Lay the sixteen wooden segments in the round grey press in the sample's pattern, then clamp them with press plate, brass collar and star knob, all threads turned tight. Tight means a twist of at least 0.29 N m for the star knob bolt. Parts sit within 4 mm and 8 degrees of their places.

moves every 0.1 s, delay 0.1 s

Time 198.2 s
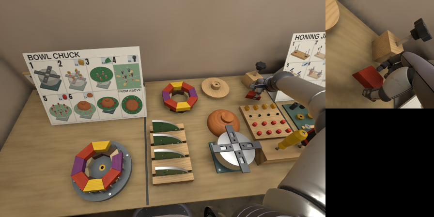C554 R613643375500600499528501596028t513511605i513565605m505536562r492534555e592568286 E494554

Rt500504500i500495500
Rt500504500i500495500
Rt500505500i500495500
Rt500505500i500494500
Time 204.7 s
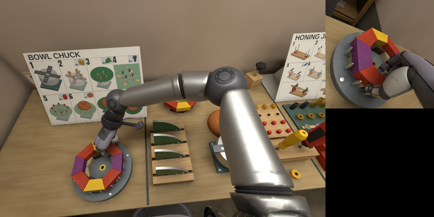C554 R456632299501600500437501422017t514518605i513557605m505537553r491536547e536562310 E494554

Rt501512498i501488497
R500499499t500503500i500497500
R500498499t500499500i500501500
R500496500t500498500i500502500
R499489500t500497500i500503500
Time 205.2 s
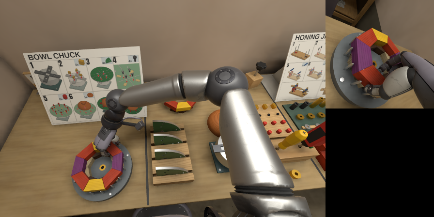C554 R456632299501600500437501422019t514516605i512558606m505537553r491537547e536562310 E494554

R499481500t500495500i500506500m500500501r500499501
R499471499t500494500i501509500m500499505r500499504
R500466499t499496500i500507500m500500505r501498505e505487498
R500472499m500500505r501498506e505490498
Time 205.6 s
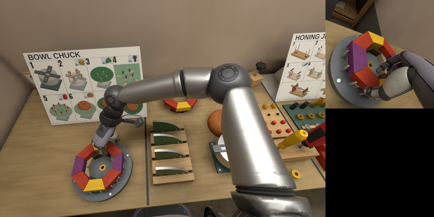C554 R456627299501600500437501423026t513512605i513564606m505537555r491536549e537559309 E494554

Rm500500505r500499504e503496499
Rt500501500
Rr500500502
Rm500500501
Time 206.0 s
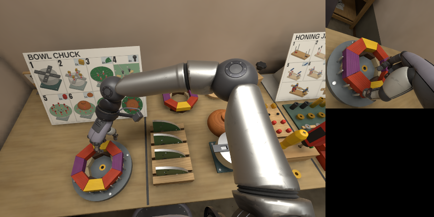C554 R456620299501600500437501422029t513510605i513568606m505537562r491534554e538557309 E494554

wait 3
R499500499
hold
hold
Rt500499500i500501500m500500501
Rt500495500i502507500m499501510
Rt500487500i504514500m499511528
Rt500482499i505518499m499537540
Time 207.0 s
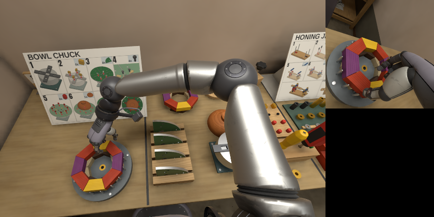C554 R456620299501600500437501422031t513509605i513570606m505536565r492534556e538557309 E494554

Rt500484498i505512499m501549531
Ri504507498m501541514
Rm501522501
hold
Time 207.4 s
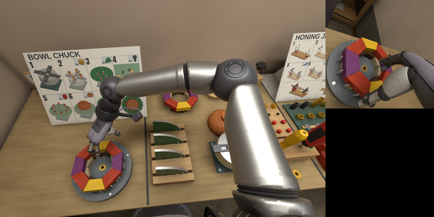C554 R456620299501600500437501422080t513491604i519587605m505581606r492534556e538557309 E494554

hold
hold
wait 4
R511490508500506500500t500504501i500501500m500497501
R524481518500513500500t500509501i500492500m500489500
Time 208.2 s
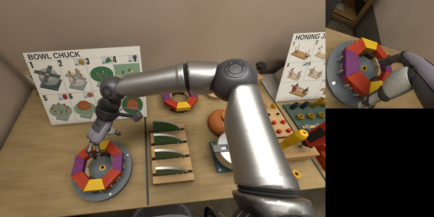C554 R456620299501600500437501422080t513490603i520585605m505589605r492534556e538557309 E494554

R540473530500521500500i500491500m500488500
R549472536500525500500t500506500i500496499m500495500
R555475541500527500500t500505500i500498499m500497500
R556479543500528500500t500505501m500497500r500500499
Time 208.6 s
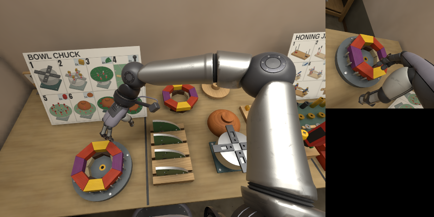C554 R469611309501600500420501440066t513499604i520578605m505579605r492534556e552551306 E494554

R557488544500528500500t500502500m500498500r500500499
R558497544500529500500r499500500e548502479
R559505544500529500500r500500501e544507479
R559509545500529500500e539508479
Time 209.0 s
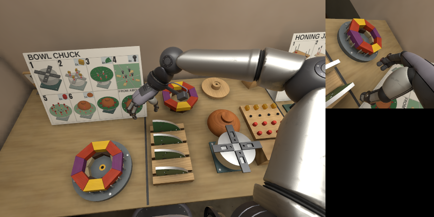C554 R489608325500600499405500470061t513502605i520576605m505577605r491534555e570549299 E494554

R558511545500529499500e533508480
R558512545500529499500
R558513545501529499500
R558513544501529499500
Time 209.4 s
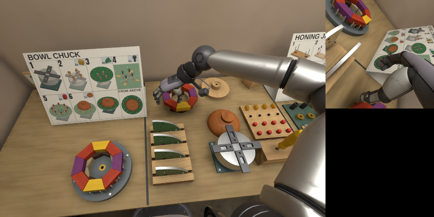C554 R509612340500600499400500504062t513502604i520576605m505577605r492534556e582552293 E494554

R558513544501529499500
R558514544500529500500
R558514544500529500500
R558515544500529500500
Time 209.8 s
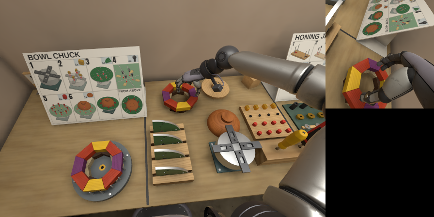C554 R529617356500600499407500537062t513502604i520576605m505577605r492534556e588554289 E494554

R557516544501529499500
R557517544501529499500e497513507
R557518544501529499500
R556518543501528499500
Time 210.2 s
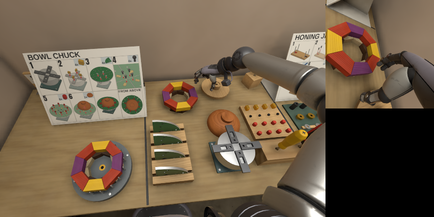C554 R549623371499600499425500567062t513502604i520576605m505577605r492534556e588558289 E494554

R549517538501525499500
R539516531501521499500
R527513522501515499500
R517511514501510499500
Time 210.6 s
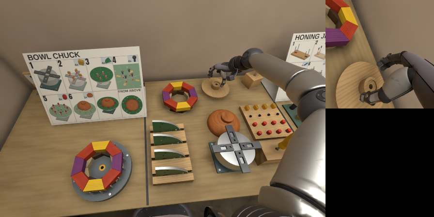C554 R565629384499600499447500585062t513502604i520576605m505577605r492534556e584563294 E494554

R508507507
hold
hold
hold
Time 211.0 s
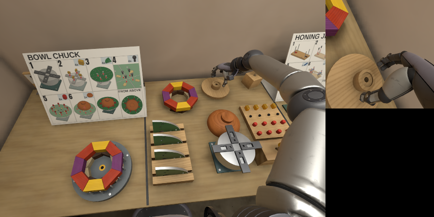C554 R569631387500600500453500588062t513502604i520576605m505577605r492534556e581566296 E494554

R499499499500500500500
hold
R499503499t500506500i500494500m500495500
R498511499
R497517499i500494500m500495500
R498520500t500505500i500495500m500495500
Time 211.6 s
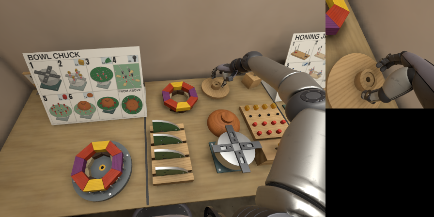C554 R568634387500600500453500588052t513507604i520571605m505572605r492534556e581567297 E494554

R499517499t500505500i500495500m500495500
R499511499i500495500m500495500
Rt500504500i500495500m500495500
Rt500504500i500495500m500495500
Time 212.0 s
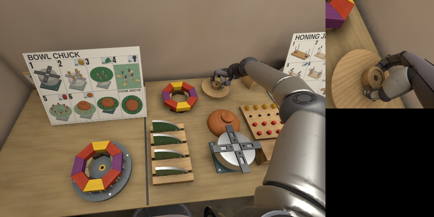C554 R568639387500600500453500588042t513511604i520565605m505567605r492534556e580570298 E494554

Rt500504500i500501500m500495500
Rt499500500i501500500m500499500
Rt501517497i500492499m500493498r500500498
Rt503533489i499483496m500484494
Rt505543481i498477493m499478491r500500497
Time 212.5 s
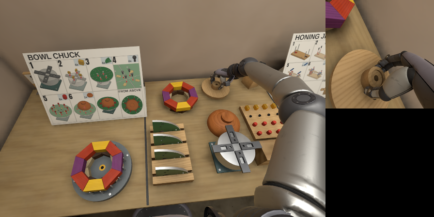C554 R568639387500600500453500588036t513515604i520563605m505563605r492534555e580570298 E494554

R499499499
R499498499t505543481i497476493m499477491r500500498
Rr500500498
Rt505542480r500500498
hold
Rr500500498
hold
R499496499
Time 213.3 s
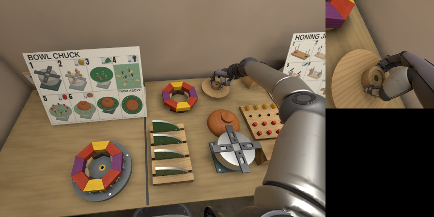C554 R568639387500600500453500588034t513516604i520563605m504563605r492534550e580570298 E494554

R499486499r500501498
R499473499
R499457499
R498447498
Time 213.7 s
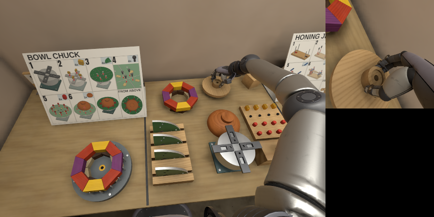C555 R568635387500600500453500588034t513516604i520563605m504563605r492535548e580568297 E494554

R499447498r500501499
R499455498
R499471499
hold
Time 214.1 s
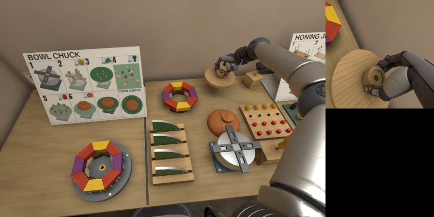C554 R568618387500600500453500588034t513516604i520563605m504563605r492536547e582560295 E494554

hold
hold
B499500500
B491500500
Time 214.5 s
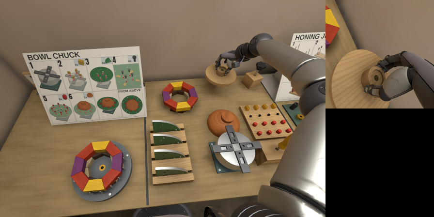C555 R568616387500600500453500588034t513516604i520563605m504563605r492536547e582558295 E494554

B478501500
B462502500
B449502499
B442502499
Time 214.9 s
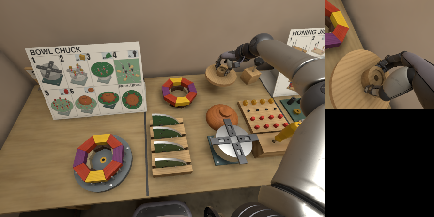C555 R568617386500600499453501588034t513516604i520563605m504563605r492536547e582558295 E494554

B441503499
B445503499
B454502499
B468501500
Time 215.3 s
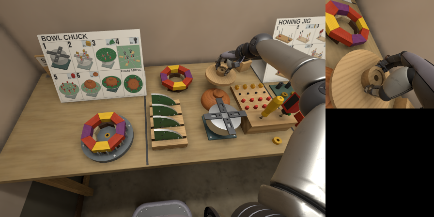C554 R568616387500600500453500588034t513516604i520563605m504563605r492536547e582558298 E494554

B485500500
Rt503542480i497476492
hold
hold
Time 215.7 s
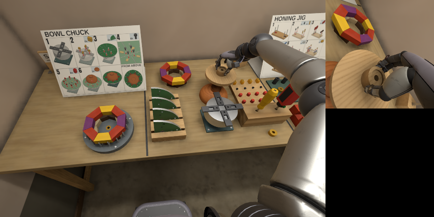C554 R568616387500600500453500588034t513516604i519563605m504563605r492536547e582558295 E494554

R499497497
hold
hold
hold
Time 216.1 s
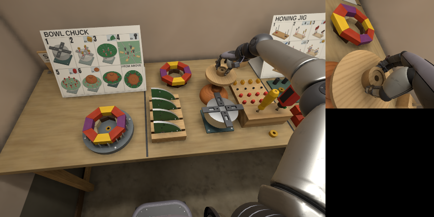C554 R568616387500600500453500588034t512516604i518563605m504563605r492536547e582558295 E494554

R484490493500497500500
R468480484500493500500
R449473475500489500500
R438473469500486500500
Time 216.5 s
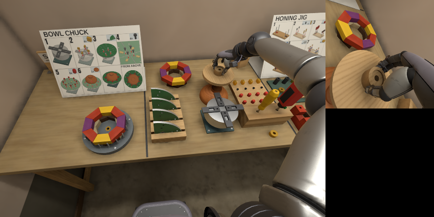C555 R562613384500600500449500586034t512516604i518563605m504563605r492536547e582556293 E494554

R431477466500485500500
R428480465500484500500
R427482464500484500500e493481497
R427484464500484500500
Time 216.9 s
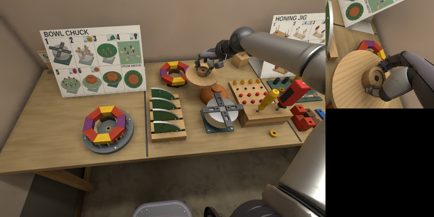C554 R539606373500600500435500576034t512516604i518563605m504563605r492536547e583546290 E494554

R427485464500484500500
R426486464499484500500
R426489464499483500500
R426493464499483501500
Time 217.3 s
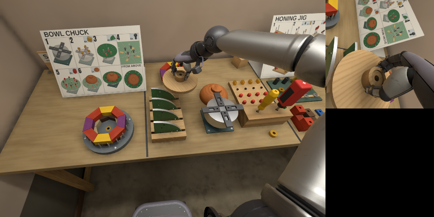C554 R515601361501600500421501562034t512516604i518563605m504563605r492536547e578540290 E494554

R426497464500483501500e470492512
R426499464500484501500e466494514
R425500464500484500500e462495515
R425502464500484500500
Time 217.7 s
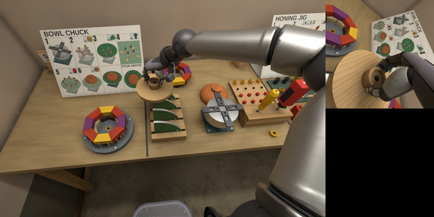C554 R490600349500600500411500545034t512516604i518563605m504563605r492536547e567536294 E494554

R427509464500484500500
R429517465500484500500
R432526466500485501500
R435532469500485501500
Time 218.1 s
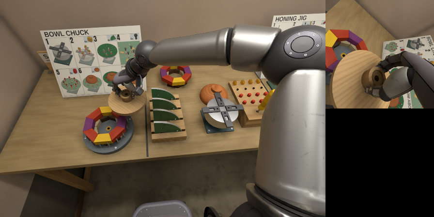C554 R465604337501600500404501528034t512516604i518563605m504563605r492536547e552536299 E494554

R444533473500487501500
R455529478500490500500
R468522484500493500500
R480516489501495500500
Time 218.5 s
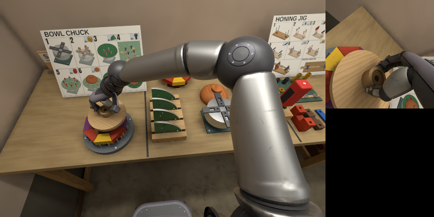C554 R447615328501600499401501513034t512516604i518563605m504563605r492536547e536542303 E494554

R490510493
R496504497
R499501499500500501500
R500499499
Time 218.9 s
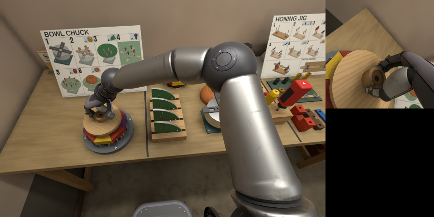C554 R443619326501600500401501510034t512516604i518563605m504563605r492536547e530545304 E494554

hold
R500499499
R501502498499500500500
R502505498498500501500
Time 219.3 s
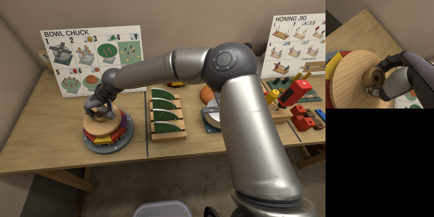C554 R443619326500600500401500510034t512516604i518563605m504563605r492536547e531545304 E494554

R502507498
R501507499
R501507499
R500507498
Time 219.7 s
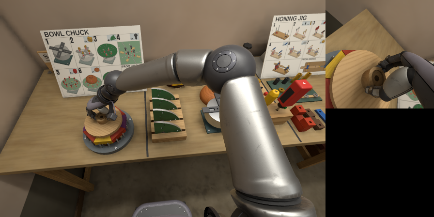C554 R444622326499600498401499510034t512516604i518563605m504563605r492536547e531547305 E494554

hold
hold
hold
Rt501523493i500487497m501488496
Rt501500500i500499500m500499500
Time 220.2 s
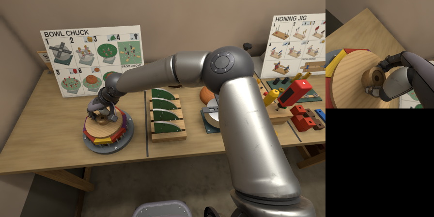C554 R444623326499600498401499510034t512516604i518563605m504563605r492536547e531548305 E494554

Rt500499500i500502500m500501500
Rt500498500i499503500m499503500
Rt500498500i499504500m500504500
Rt500492499i500507500m500508500r500499502
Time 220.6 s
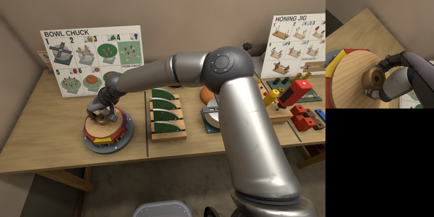C554 R444623326499600498401499510039t512513604i519565605m504565605r492536547e531548305 E494554

Rt501491500i501508500m501508500r500499504
Rt501494500i501504500m501504500r500498505
Rt501499501i501501500m501501500r500499505
Rt500501500r500499504
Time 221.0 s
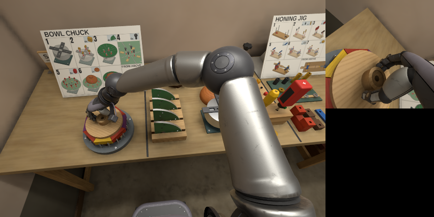C554 R444623326499600498401499510055t512505604i519572605m504573605r492535551e531548305 E494554

Ri501500500r500500503
R500498500t500501500m501500500
hold
R499497500
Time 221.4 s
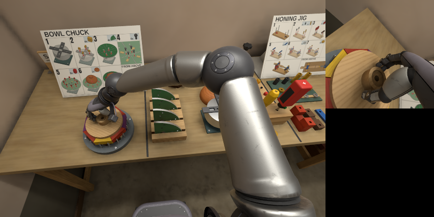C554 R444623326499600498401499510053t513506604i520572605m505572605r492534555e531548305 E494554

R499493499
R499486499e504497499
R509480498
R525477498501498500500
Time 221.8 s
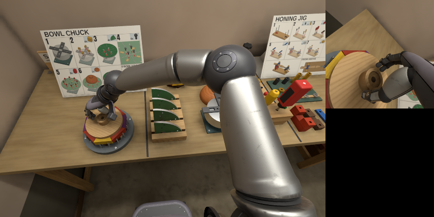C554 R444620326499600498401499510053t513506604i520572605m506572605r492534555e532547305 E494554

R545476498501497500500
R562477498500496500500
R572479498500496500500
R577481497500496499500
